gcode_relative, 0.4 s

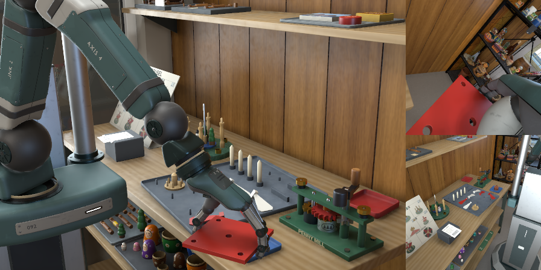R 476 240 184, -1 0 -100, 89 46 -1, 96, tips 16 -21 118, 21 111 121, 5 107 125. Base. Camera 1113 -212 637, -80 51 -31, 54 84 -3

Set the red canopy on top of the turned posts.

M100 (base) -3.3 0.0 0.0
